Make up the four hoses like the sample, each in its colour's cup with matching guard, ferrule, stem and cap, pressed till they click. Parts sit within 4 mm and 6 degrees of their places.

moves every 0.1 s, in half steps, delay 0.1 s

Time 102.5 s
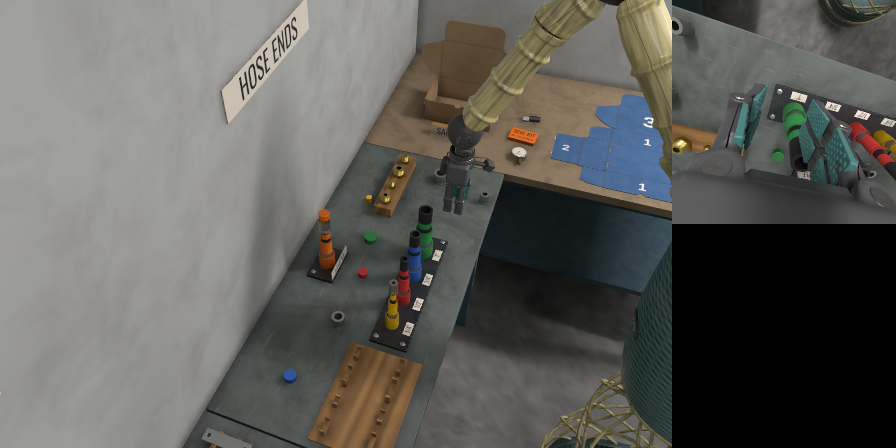C546 R576799563500600499462499407051e635640547

R557542582
R555542580
R555542580
R557542582e534538559
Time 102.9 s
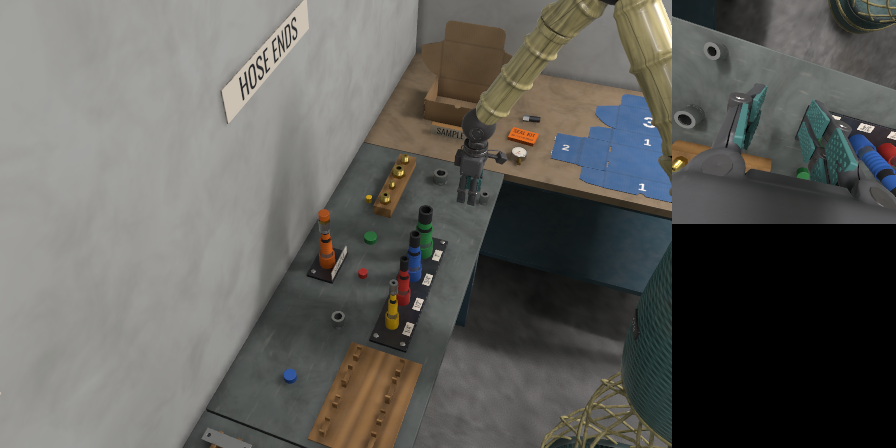C546 R589809581500600499462499407051e642647560

R555542583e538540561
R557542582
R548536571
R537528551
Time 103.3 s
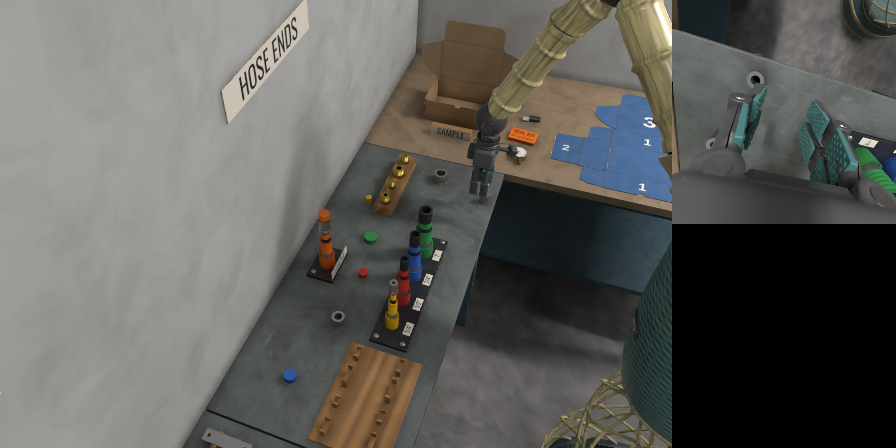C546 R601818599500600499462499407051e651656573

R523516531
R509504511
R501498501
hold
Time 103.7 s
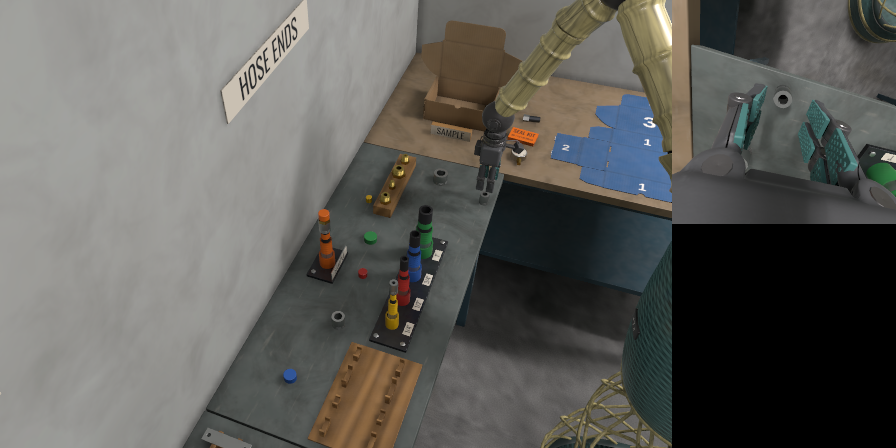C546 R605821605500600499462500407051e652658576

hold
R500522500
R501546501
R501558501
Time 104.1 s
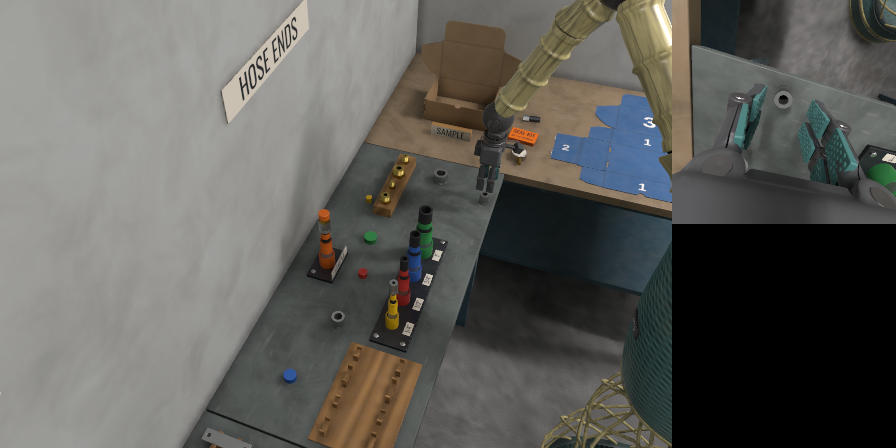C546 R605825605500600500462500407051e650661577

R500556500
R500548497
R501534499501500501500
R500518497
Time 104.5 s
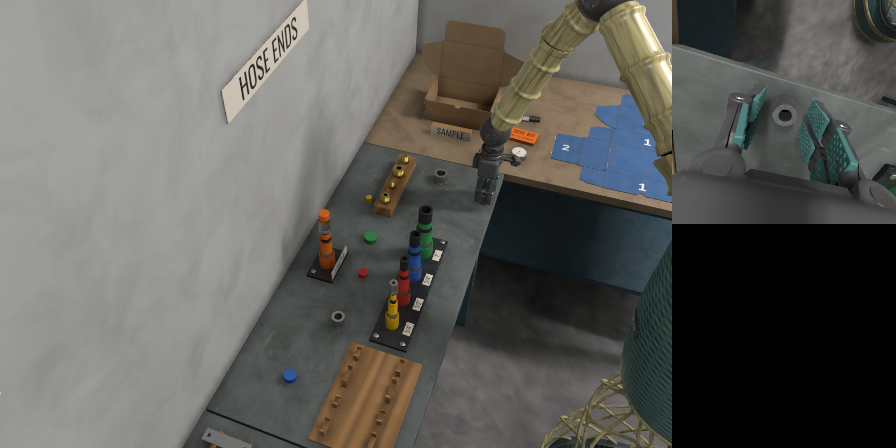C546 R605836605500600500462500407051e644669580

R500506497
hold
hold
R500500500500500500460
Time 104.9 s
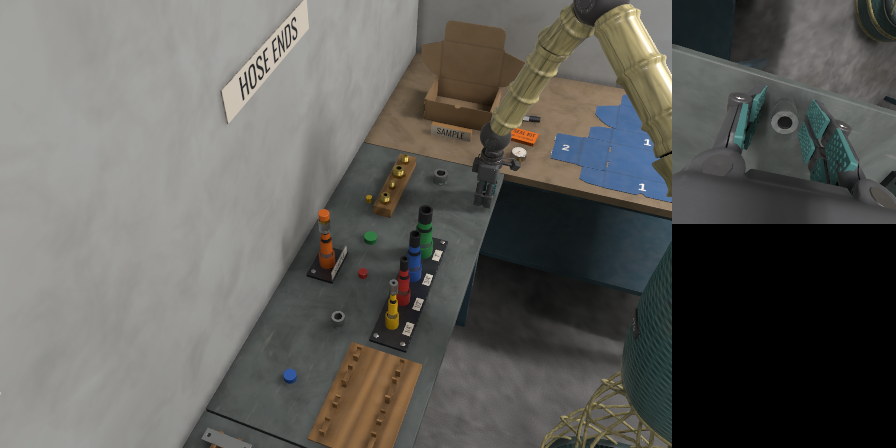C546 R605838605500600500462500407051e643670580

R500500500500500500460
R500500497500500500460
R500498497500500500472
hold
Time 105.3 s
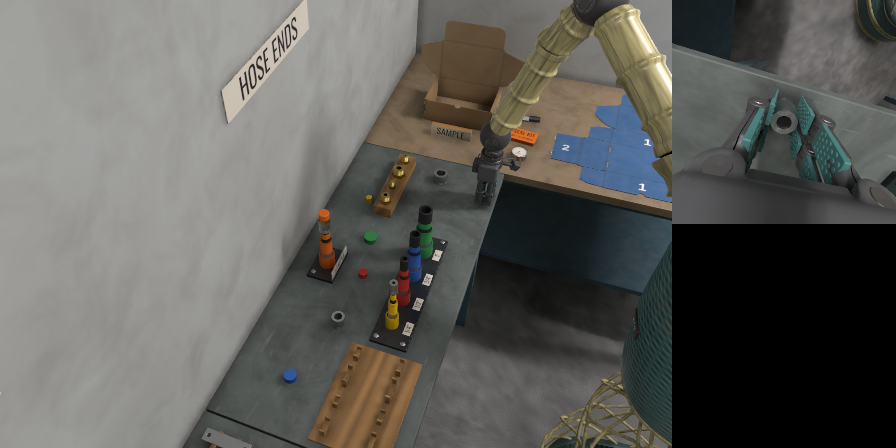C546 R605838605500600500462500407025e643670581

hold
R499486499
R499462496
R486440480
R469428455e501444459
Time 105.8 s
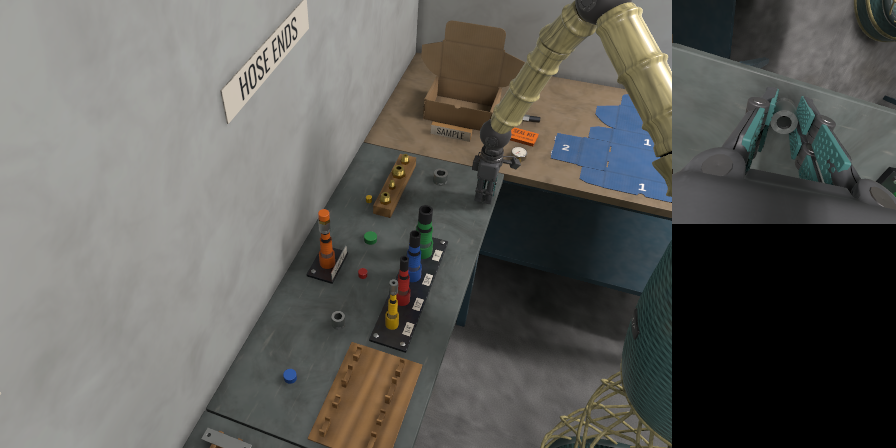C546 R605833604500600500462500407025e645664578

R456426436e489440449
R448428431e481444445
R446432429e481448442
R449436429e486452443
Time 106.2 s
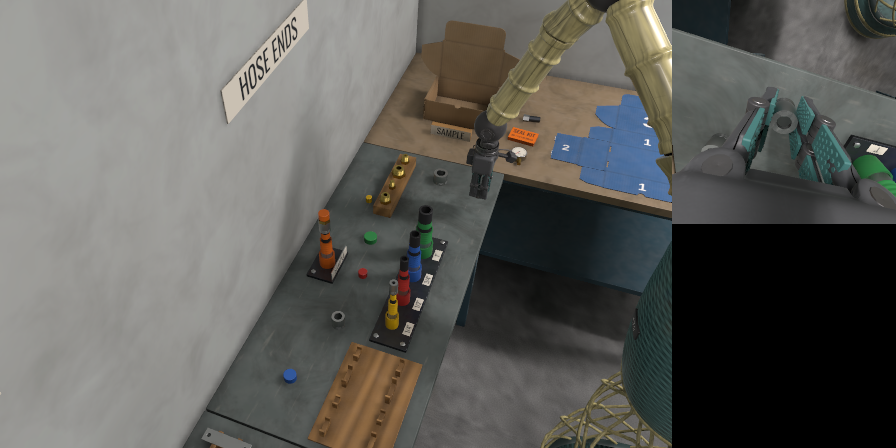C546 R595818591500600501462501407025e641651565

R449436429e490454445
R448434428e493454448
R449434429e493458448
R446434429e496460448
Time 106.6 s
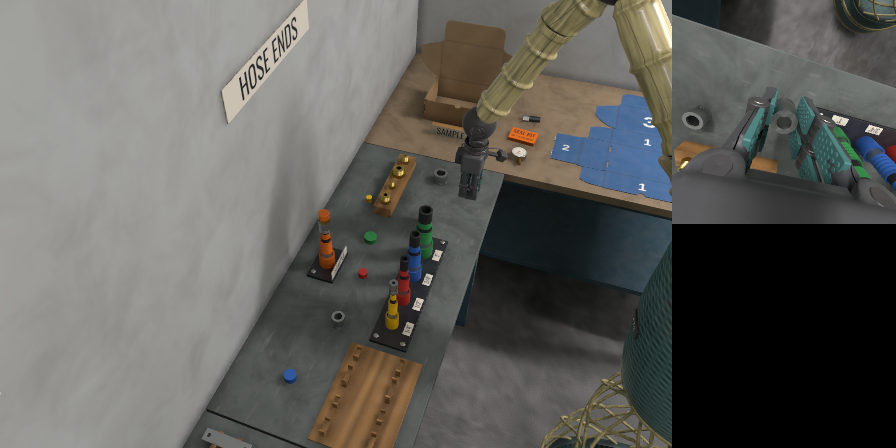C546 R584804576500600501462501408025e639641552

R446438429
R448438431
R448438428
R446442427
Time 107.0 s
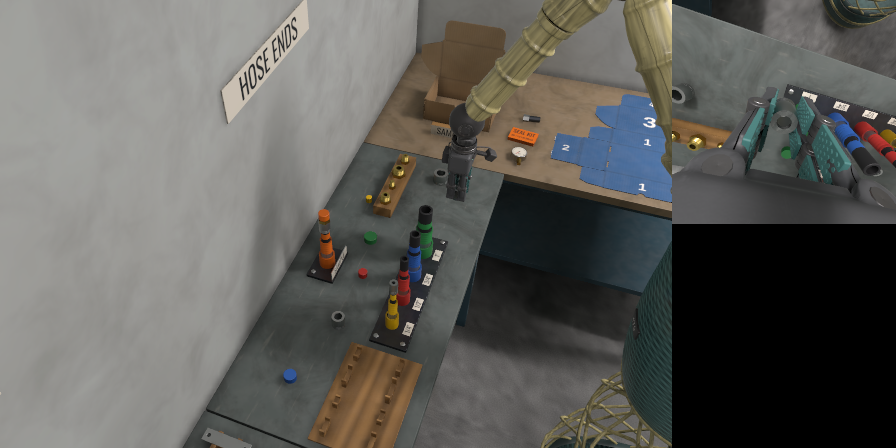C546 R572790561500600501462501408025e637633540

R443446424
R442452422
R439466420
R436486417e463502458
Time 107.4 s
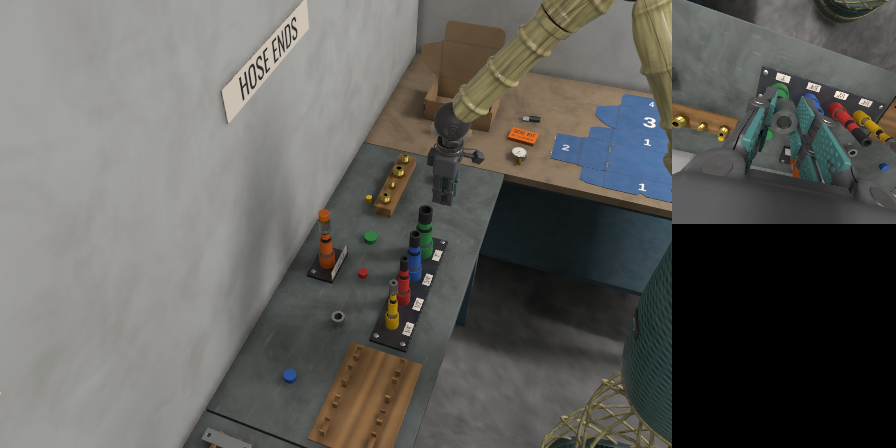C546 R560779544500600501462501408025e633629527

R436504414
R438512415
R438514415
R436516414
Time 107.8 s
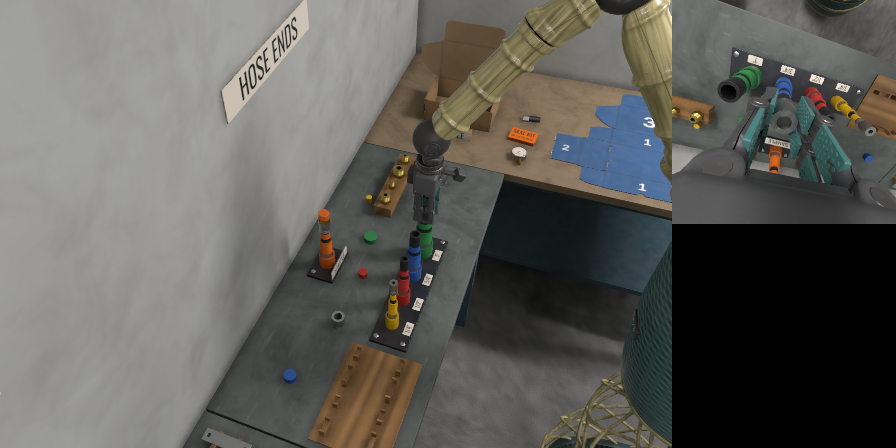C546 R546780526500600501462501408025e621631516

R445514425
R457512444
R474506466
R490502487
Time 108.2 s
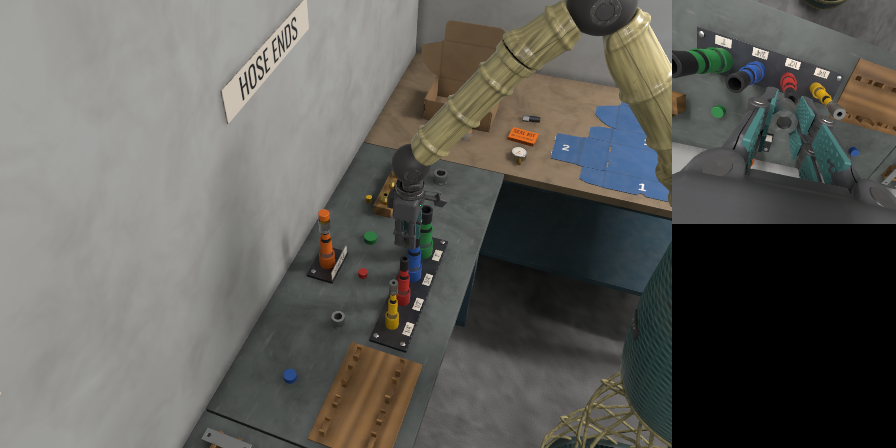C546 R535783511500600501462501407025e612634508

hold
hold
hold
hold
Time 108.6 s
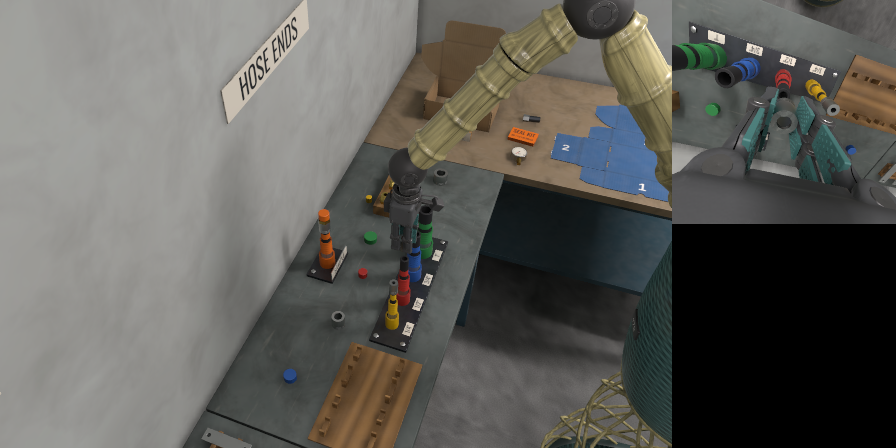C546 R534783511500600500462500407025e612635508

R504518499
R506536500
R504544501
R503540500
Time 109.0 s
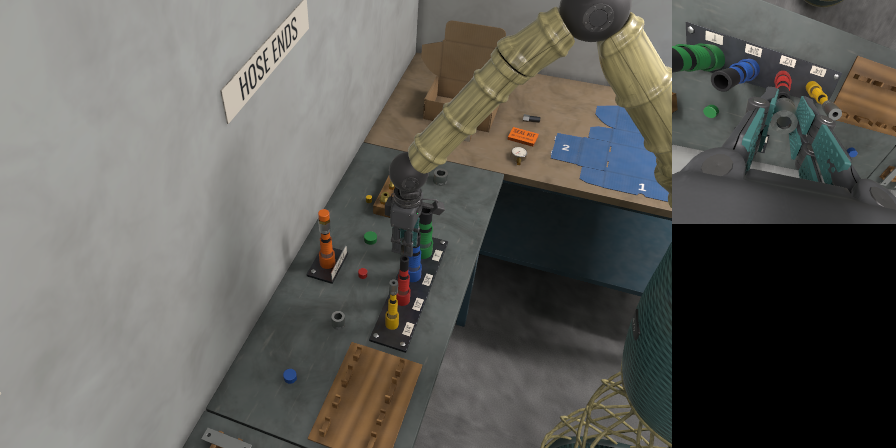C546 R535788511500600500462500407025e609637508

R504532499
R503524500
R501528499
R500534500
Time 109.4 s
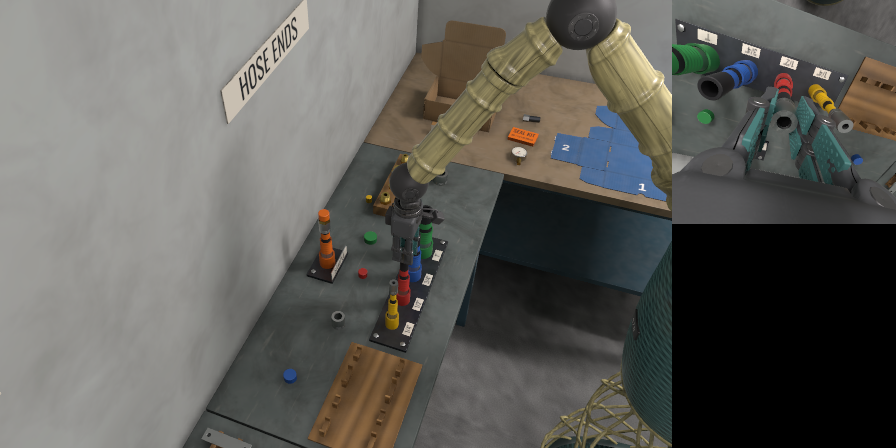C546 R535796511500600500462500407025e604641509

R500532500e480518509
R501524499
R501512499
hold
